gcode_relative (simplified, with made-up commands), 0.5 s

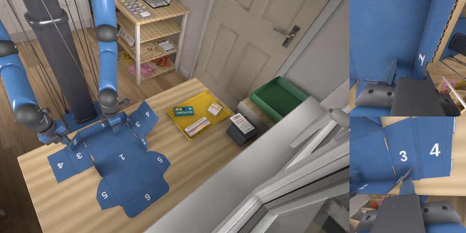R 412 -168 47, 9 26 -96, 0 -97 -26, 0. L 417 36 17, -7 0 -100, -100 0 7, 51. Base. Camera 954 -127 834, -41 45 -79, 60 79 14

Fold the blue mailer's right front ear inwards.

T1 G91 G1 X43.0 Y49.2 Z3.7
T2 G91 G1 X0.0 Y0.0 Z0.0 A0.0 B0.0 C0.0 S52.0
M100 (base) 0.3 0.0 0.0
